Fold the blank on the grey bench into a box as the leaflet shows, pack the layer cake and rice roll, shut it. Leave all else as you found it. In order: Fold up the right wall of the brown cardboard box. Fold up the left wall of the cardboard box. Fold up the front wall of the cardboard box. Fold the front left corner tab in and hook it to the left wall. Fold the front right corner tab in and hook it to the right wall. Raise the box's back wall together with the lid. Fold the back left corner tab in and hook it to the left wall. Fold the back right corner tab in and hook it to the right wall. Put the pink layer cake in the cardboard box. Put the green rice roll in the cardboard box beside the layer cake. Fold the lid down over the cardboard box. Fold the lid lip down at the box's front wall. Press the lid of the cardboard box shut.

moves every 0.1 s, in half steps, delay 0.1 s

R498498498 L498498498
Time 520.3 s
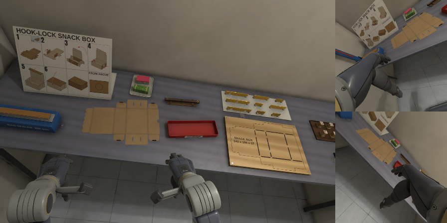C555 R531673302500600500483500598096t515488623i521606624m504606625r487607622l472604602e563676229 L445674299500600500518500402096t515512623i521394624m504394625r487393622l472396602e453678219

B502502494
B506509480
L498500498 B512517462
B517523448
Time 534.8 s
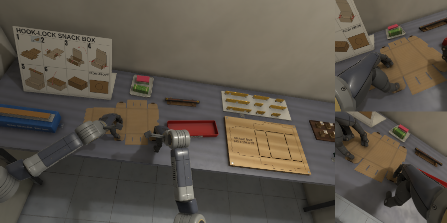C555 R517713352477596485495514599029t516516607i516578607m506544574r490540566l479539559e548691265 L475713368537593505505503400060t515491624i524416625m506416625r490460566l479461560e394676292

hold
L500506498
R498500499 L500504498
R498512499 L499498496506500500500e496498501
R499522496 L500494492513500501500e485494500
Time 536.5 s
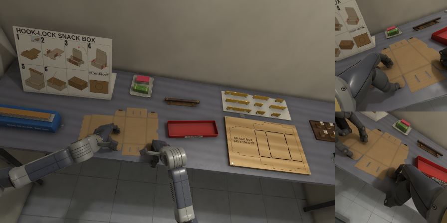C555 R514716333476596487501514599029t516516607i516578607m506544574r490540566l479539559e552704251 L473712350537592510500510401060t515490624i524416625m506416625r490460566l479461560e381678289

R489498447500504500500 L492500454498504500500
R490498447 L492500454498506500500
R490500447498504500500 L492500454500506500500
R490500447498504500500 L492498453500506500500
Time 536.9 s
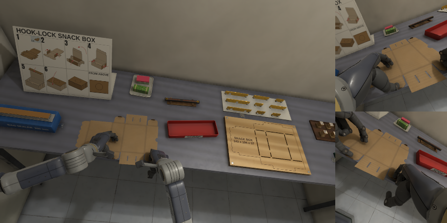C555 R513716323475596488503513599029t516516607i516578607m506544574r490540566l479539559e552709245 L472712342537592508497510401060t515490624i524416625m506416625r490460566l479461560e376680287

R489498447500504500500 L492498453e482502492
R489498449500504500500 L492500454500504500500e486500493
R492498453500504498500 L494500460500504500500e486504493
R492500459498504499500 L495500464498504500500e488502495
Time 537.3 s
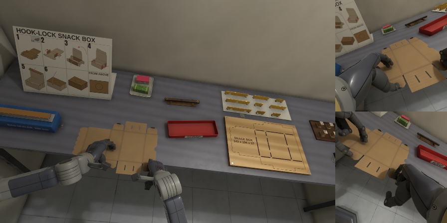C555 R510716312475596489507513599029t516516607i516578607m506544574r490540566l479539559e552714239 L470712332538592507494510401060t515490624i524416625m506416625r490460566l479461560e373681285

R493500471498502500500 L495500474
R496496485 L498496486500502500500
R499482496500500500500 L501484496
R500466508 L503470503500502498500
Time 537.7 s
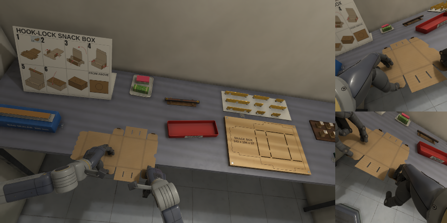C555 R509716307475596488508514599029t516516607i516578607m506544574r490540566l479539559e552714238 L470712327538592506492510401060t515490624i524416625m506416625r490460566l479461560e372681285

R501456535e516456546 L511474512494500491500
R501454562500496500500e513444561 L521486519485498483500
R494468582501490498500e502448564 L529496526482500478500
R486488590503484497500e488456559 L532500527481500476500
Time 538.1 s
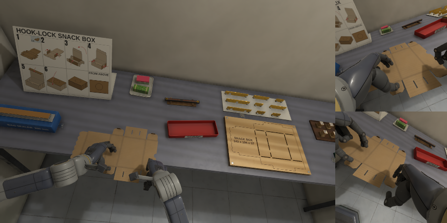C555 R510707317475596488506514599029t516516607i516578607m506544574r490540566l479539559e554704250 L474707331545589499493503400060t515491624i524416625m506416625r490460566l479461560e374681286

R479500594505480495500e481462554 L533500525481498476500
R477508595505478495500e475462556 L531500523482498478500
R477510595505476495500 L525510518488500485500
R477510597507476494500 L518518514496500491500
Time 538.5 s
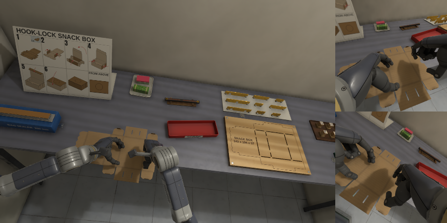C555 R506707338481597486491513599029t516516607i516578607m506544574r490540566l479539559e549695262 L481707336560579488493490401060t515491624i524416625m506416625r490460566l479461560e379685286

R477512597507476494500 L513522509
R477512595505476495500 L510522508
R480510584505478497500 L505514505
R483508570505482497500
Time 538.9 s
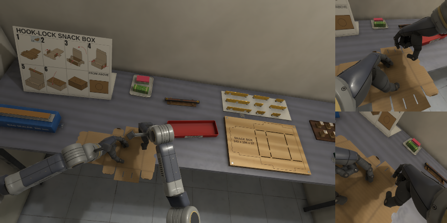C555 R500710361487598485472510595029t516516607i516578607m506544574r490540566l479539559e537684274 L484712339562578488492490401059t515491624i524416625m507418625r490460566l479461560e381688286

R488506551505488497500
R494504533503492497500 Lm500497501
R498504515
R499502504 Lm499496501
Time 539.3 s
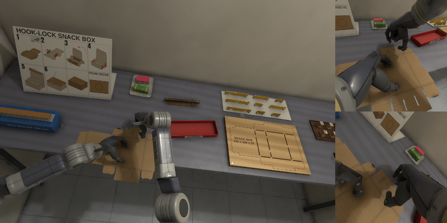C555 R499711369490598486465510593029t516516607i516578607m506544574r490540566l479539559e530678279 L484712339562578488493491401059t515491624i524416625m507418625r490460566l479461560e381688286

R502500500502500500500
Lm499495501
R501502498 Lm499495502
R505518497500502500500
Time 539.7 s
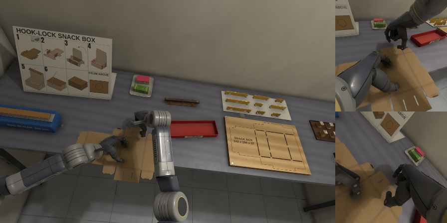C555 R499711369490599487465509593029t516516607i516578607m506544574r490540566l479539559e530678279 L484712339562578488493491401059t515491624i524416625m507417625r490460566l479461560e381688286

R510534498500504500500 Lm499494502
R508536498500504500500
R504526499
R501514498 Lm499493501
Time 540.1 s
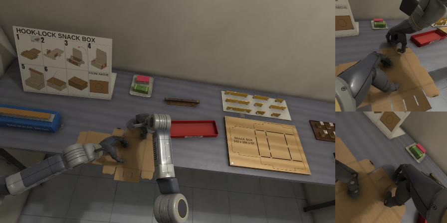C555 R500718369490599487467509594029t516516607i516577607m506544574r490540566l479539559e531682278 L484711339562578488493491401059t515491624i524416625m506417625r490460566l479461560e381688286

R501504496
R499502490 Lm499493501
R498502484e513506493 Lm499493501
R497504482
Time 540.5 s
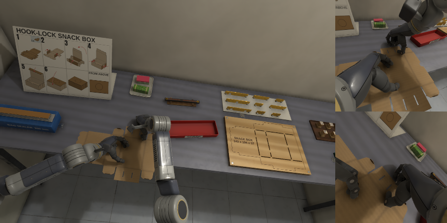C555 R500718368490599488468508594029t516516607i516578607m506544574r490540566l479539559e532684276 L484711338562578488493491401059t515491624i524416625m506417625r490460566l479461560e381688286

R499500482502500500500i499500501 Lm499492501
R500486484511500503500i500498501
R498472484523498509500i500495501
R496464478530498511500i501493500 Lm499491502
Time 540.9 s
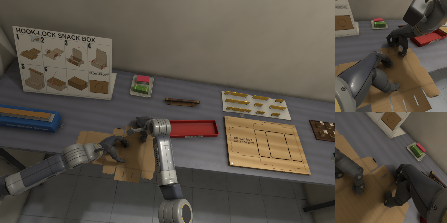C555 R500716366488599494468502595032t516516607i515583609m506544574r490540566l479539559e538689272 L485711339562578488492491401059t515491624i524416625m506417625r490460566l479461560e381688286

R496466470532498512500i501492499
R495474464532500512500i501491498
R493484458530500511500
R494494454530498511500i501491498e515562438 Lm499492501
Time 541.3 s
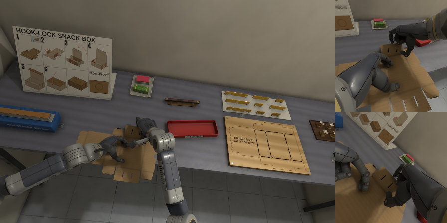C555 R499708360478595521469473591030t516516607i516579608m506544574r490540566l479539559e544702261 L485711338562578488492491401060t515491624i524416625m506415626r490460566l479461560e381688286

R494502454530498511500i501492498
R494512454530498511500
R497512457527500510500
R504484474516500506500i500499500
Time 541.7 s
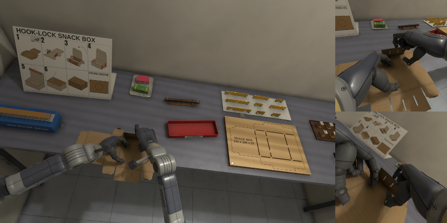C555 R498709351471586542472451582026t516516607i517572606m506544574r490540566l479539559e543716245 L485711338562578488492491401060t515491624i524416625m506415626r490460566l479461560e381688286

R510460489i500501501
R509464496491498498500i499503501
R505482497483498498500i499505501 Lm499493501
R499502496474498496500
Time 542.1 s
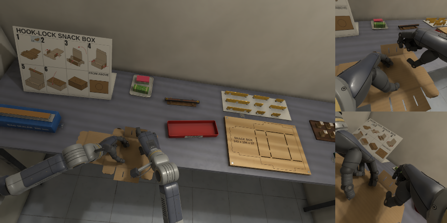C555 R500703349471587540471452583027t516516607i516574607m506544574r490540566l479539559e545713248 L485711338562578488492491401060t515491624i524416625m506415626r490460566l479461560e381688286

R496520493468498496500 Lm499494501
R494526493466500496500
R494526493466500494500
R492526494466498494500
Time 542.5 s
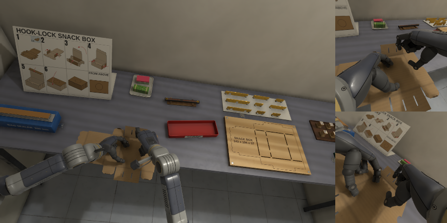C555 R499707348473595518470474592029t516516607i516577607m506544574r490540566l479539559e546706255 L485711338562578488492491401060t515491624i524416625m506415625r490460566l479461560e381688286

R494528493468498496500
R494530493474498496500e499476521 Lm500494500
R497530497483500496500
R498534499491500498500
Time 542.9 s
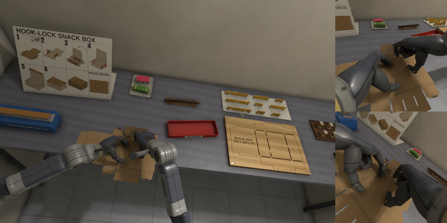C555 R498714345476597497468495595029t516516607i516577607m506544574r490540566l479539559e546701259 L485711338562578488492491401060t515491624i524416625m507415625r490460566l479461560e381688286

R500532498 Lm499495501
R500520498
R500514498
hold
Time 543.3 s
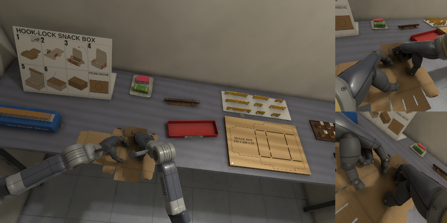C555 R498717345476597495468498595028t516517607i516577607m506544574r490540566l479539559e545702259 L485711338562578488492491401061t515491624i524416625m507414625r490460566l479461560e381688286

Lm499497501
Rt499499500 L500502500t500496500i500504500m499502501
L500484498t500495500i500505500m499504500
L500464492502500501500m500505500e496478507
L499466480515500502500m500505500
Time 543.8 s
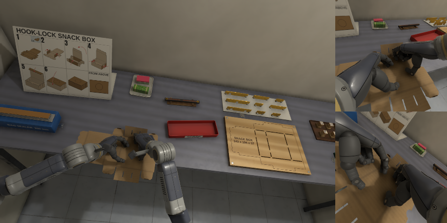C555 R498718345477597494468498595028t517517606i516577607m506544574r490540566l479539559e545702259 L485709338562578488493490401054t515487624i524420625m506416626r490460566l479461560e381685287

L496484468526500504500t500495500i500503500m500503500
L498498459532500502500t500499500i500501500m500502500
Rt498498500 L499500457535500501500i500499500
L499500455535500501500t500502500i500499500e487528483
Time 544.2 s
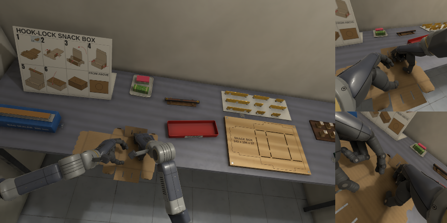C555 R498718345477597494468498595028t516517606i516577607m506544574r490540566l479539559e545702259 L484706330560580507493514401048t515484624i524422625m506420625r490460566l479461560e377689284

L497502455533498502500e489528482
L499502457534498504500e493536481
L499502457536500503500e497536480
L499502457536500503500
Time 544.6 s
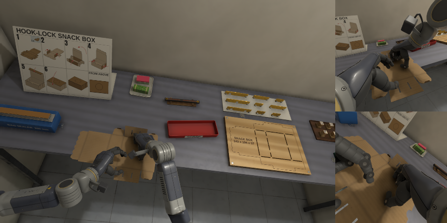C555 R498717345477597494468498595028t516517607i516577607m506544574r490540566l479539559e545702259 L484706322558576528493539408050t515486624i524421625m506421625r490460566l479461560e375696280

L497502457536500503500
L497504457535500501500
Rt499498501 L498506459533500502500e500532475
L500514467530500503500e499526480
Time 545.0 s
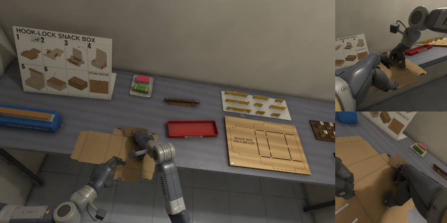C555 R498717345477597494468498595028t516517607i516577607m506544574r490540566l479539559e545702259 L483707314557569545492559420050t515486624i524421625m506421625r490460566l479461560e375704274

L500524477521498503500e499524480
L500536494513500501500e497518482
L501538512
L503526528500500500500
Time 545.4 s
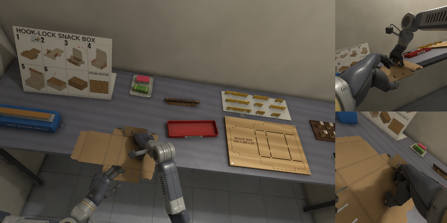C555 R498717345477597494468498595029t516516607i516577607m506544574r490540566l479539559e545702259 L483712311556562554492570429050t515486624i524421625m506421625r490460566l479461560e374708271

L503506536496500499500
L503488528485502500500
L502474516473504499500e499464527
L502472510466504496500e498456532
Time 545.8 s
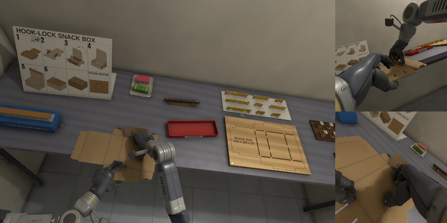C555 R498717346477597494468498595029t516516607i516577607m506544574r490540566l479539559e545702259 L484712317557567546491561422050t515486624i524421625m506421625r490460566l479461560e374704274

Rt499499500 L503474512466504496500e498456532
L504478517466504496500e497456530
L503480520466504496500
L503484520466502496500
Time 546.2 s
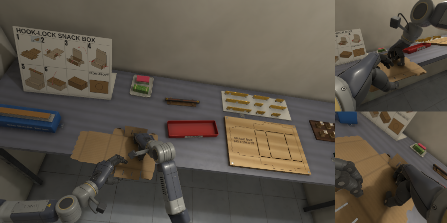C555 R498717346477597494468498595029t516516607i516577607m506544574r490540566l479539559e545702259 L485708320560574529490542410051t515486624i524421625m506421625r490460566l479461560e374695280

L504490522466500496500
L504496522466500496500t500499500e504466517
L504500522466498494500e504468515
L504502522466496494500
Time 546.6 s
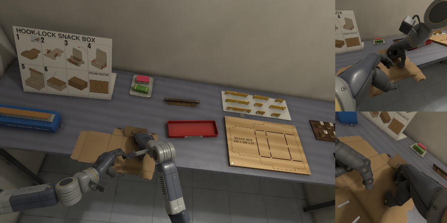C555 R498717345477597494468498595029t516516607i516577607m506544574r490540566l479539559e545702259 L486707324563577509491518402051t515486624i524421625m506421625r490460566l479461560e375688284

L503504520466496494500
Rt498498500 L503506518467496494500
L503510518467496494500
L500512516467494494500e512494507
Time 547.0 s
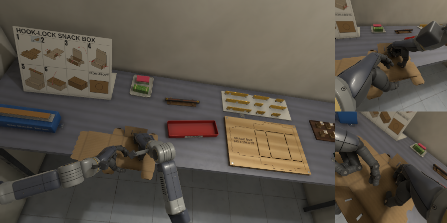C555 R498717345477597494468498595029t516516607i516577607m506544574r490540566l479539559e545702259 L487707327566574491494493400051t515486624i524421625m506421625r490460566l479461560e377686286

L500514515468494496500
L502514508477504498500t500498500
L504512501485516498500
L506510499489522497500
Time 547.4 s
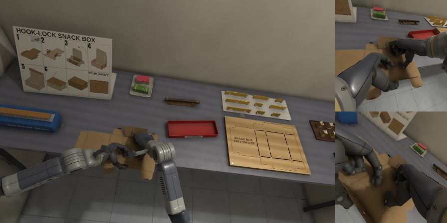C555 R498717345477597494468498595029t516516607i516577607m506544574r490540566l479539559e545702259 L487710329568569474491472404050t515485624i524421625m506421625r490460566l479461560e379685287

R501510498t499498500 L506510499491522496500
R503490497 L506508499t500499500
R509466496 L503508497498504500500m500498501
R525448492t501500500 Lm499496501
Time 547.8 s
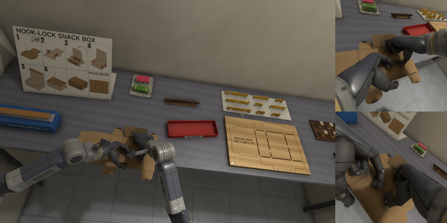C555 R498716345477597494468499595030t515515607i516577607m506544574r490540566l479539559e546701260 L488711329566566465481469407048t515485624i524421625m507424624r490460566l479461560e381686287

R542446485t501501500 Lm499495502
R558454477 Lm499494502
R566460475e533480483 Lt500500499m499494502
R562466478 Lt500501500
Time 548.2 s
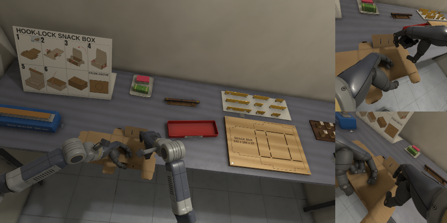C555 R508705342476597495468497595029t516516607i516577607m506544574r490540566l479539559e552697257 L488711329566566465481469407048t515485624i524421625m506423624r490460566l479461560e381686287

R555470480 Lm499493502
R539478484
R522486490 Lm499492502
R511492495 Lm499492503
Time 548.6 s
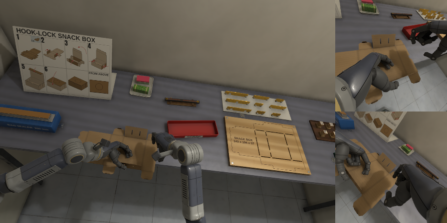C555 R519700338476597495468497595029t516516607i516577607m506544574r490540566l479539559e555695255 L488710329566566465481469407049t515486624i524421625m506423624r490460566l479461560e381686287

Lm499491503
hold
Lm500490502
hold
Rt501499504i500504506m500500504 Lm500490502
R500500500t502492512i501512514m499505522 Lm499489502
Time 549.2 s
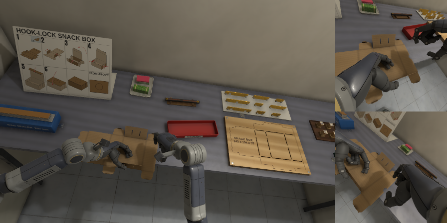C555 R520699338476597495468498595029t516516607i516577608m506544574r490540566l479539559e556695255 L488710329566566465481469407049t515486624i524421625m506423625r490460566l479461560e381686287

Rt501482516i503522516m498528544
Rt497477512i505523510m499552544 Lm499488503
Rt499481505i505512504m499552528
Rt500489500i505503501m502538508
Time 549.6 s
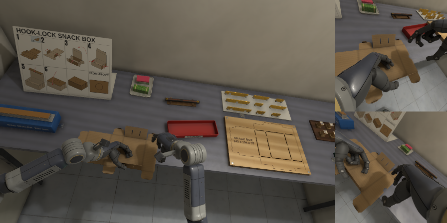C555 R520699338476597495468498595088t515493624i520604625m504588625r490540566l479539559e556695255 L488710329566566465481469407050t515486624i524421625m506422625r490460566l479461560e381686287

Rt500495499i503502500m502518501 Lm499488502
hold
Ri501502499 Lm499487502
R501502496499500502500t500503501i501496501m500496500
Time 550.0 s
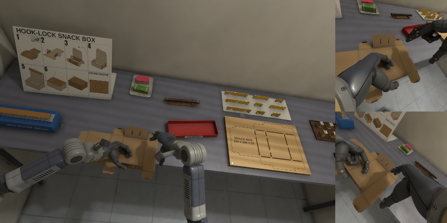C555 R520699338476597495468498595096t515488623i523604625m506606626r490540566l479539559e556695255 L488710329566566465481469407050t515486624i524421625m506422625r490460566l479461560e381686287

R503512479498508509500t500511501i501488500m500489499
R507522461500516516500 Lm500486502
R508526450501518520500t500513500m500489499
R506526449500518523500t500511500i500492499m500488500
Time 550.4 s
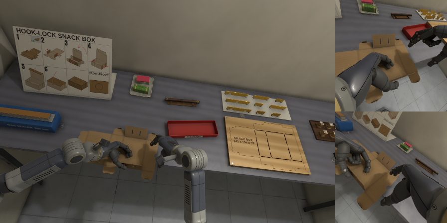C555 R520703331466594497477495597078t515500624i524591625m506594625r490540566l479539559e555704247 L488710329566566465481469407050t515486624i524421625m507421625r490460566l479461560e381686287

R506526451498520523500t500512500i500488500m500487500 Lm499487502
R506526451499520521500t500502500i500498500m500496500
R506528449499518521500t500511500i499496500m500497500r500500499l500500499e478552438
R506528449499518521500t500502500i500496500m500497500r500501500l501500500
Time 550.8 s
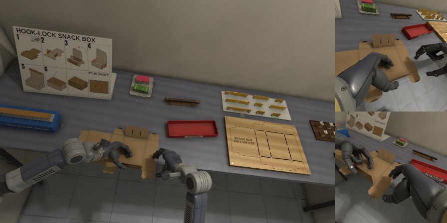C555 R521708322453588503491492599061t515508624i524584625m506584625r490540566l479539559e551717233 L488710329566566465481469407051t515486624i524421625m507420625r490460566l479461560e381686287

R506528451499518521500t500504500i500495500m500495500r500501500l500500501
R505528455499518521500t500504500m500497500l500500501 Lm498488502
R504526466497518521500t501519497i499492499m500492498r500500498l500500498
R504526476497518521500t500503500i500498500m500498500r500499500l500500499
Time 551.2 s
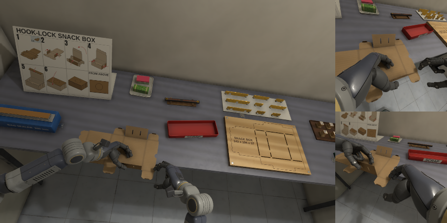C555 R522714312440579510507493599050t515515625i524580625m506580625r490541566l479539560e541727221 L488710329566566465481469407051t515486624i524421625m507420625r490460566l479461560e381686287

R504528491499518521500t499496500i500501500m500500501
R504528499499518521500t499490501r500500501l500500501
R501526506499516519500
R498524509500516516500
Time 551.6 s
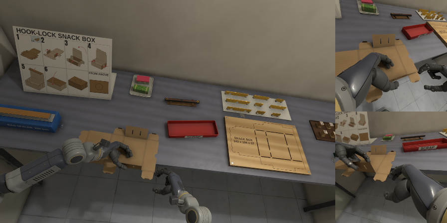C555 R522719310430569518522496598048t515515624i524579625m506579625r490540566l478539559e531732216 L488710329566566465481469407051t515486624i524421625m506420625r490460566l479461560e381686287

R492520510500514515500
R485514508499510513500
R475508506
R470502506500502502500
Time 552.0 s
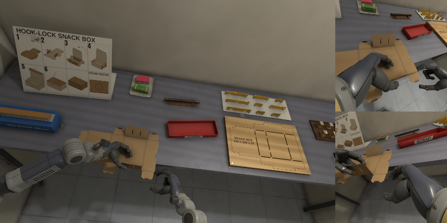C555 R520723313425561525531499595049t515514624i524579625m506579626r490540566l478539559e525734214 L488710329567566465481469407051t515486624i524421625m506420625r490460566l479461560e381686287

R480500501
R494498500
hold
Lm499489502
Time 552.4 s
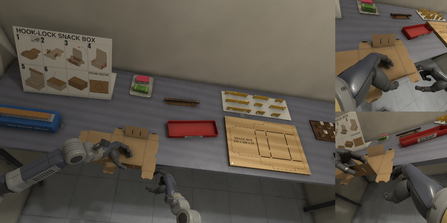C555 R516723313425561525531499595050t515514624i524579625m506579626r490540566l478539559e523734213 L488710329567566465481469407051t515486624i524421625m506420625r490460566l479461560e381686287

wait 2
R500500500
hold
Lm498489502
R502500500
hold
R500500500
R500488502498498492500
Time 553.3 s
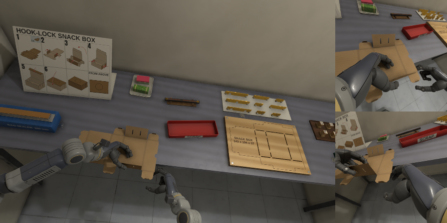C555 R516723313425561525531499595050t515514624i524579625m506579626r490540566l478539559e524734214 L488710329567566465481469407051t515486624i524421625m506420625r490460566l479461560e381686287

R502468501495494481500
R501454506494494475500
R497454513492494475500e573466543
R493462520490498478500e568462549
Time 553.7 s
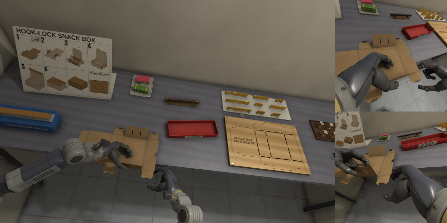C555 R517716314433572520527499596049t515514624i523579625m506579626r490540566l478539559e536729221 L488710329567566465481470407051t515486624i524421625m506420625r490460566l479461560e381686287

R488470526491502480500
R480474528490504484500
R474476527489508488500 Lm499490502
R471480522487516491500
